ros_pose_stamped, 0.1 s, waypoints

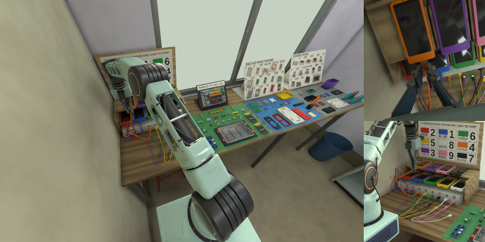R 678 224 151, 9 -1 -100, 0 -100 1, 11. Base. Camera -5 110 708, 64 -22 -74, -32 -95 0
pose: {position: {x: 0.6780, y: 0.2244, z: 0.1515}, orientation: {x: 0.999, y: 0.002, z: 0.044, w: 0.003}}
gripper: {position: 0.0108}
base: {forward: 0.0000, left: 0.0000, turn_left: 0.000}

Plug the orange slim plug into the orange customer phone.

pose: {position: {x: 0.6787, y: 0.2241, z: 0.1516}, orientation: {x: 0.999, y: 0.002, z: 0.048, w: 0.000}}
gripper: {position: 0.0001}
base: {forward: 0.0001, left: 0.0000, turn_left: 0.000}
